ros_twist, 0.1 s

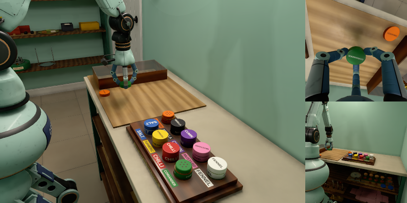R 394 104 100, 1 1 -100, 24 97 1, 43, tips 0 -30 146, 25 15 146, -25 15 145. Base. Camera 136 -768 494, 36 81 -47, 91 -40 0

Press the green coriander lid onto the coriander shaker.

twist: {linear: {x: 0.001, y: -0.232, z: -0.006}, angular: {x: 0.03, y: 0.00, z: -0.16}}
gripper: {position: 0.028}
thumb: {thumb_x: 0.000, thumb_y: 0.000, thumb_z: 0.000}
index: {index_x: 0.000, index_y: 0.000, index_z: 0.000}
middle: {middle_x: 0.000, middle_y: 0.000, middle_z: 0.000}
cmd_vel: {linear: {x: 0.000, y: 0.000}, angular: {z: 0.00}}
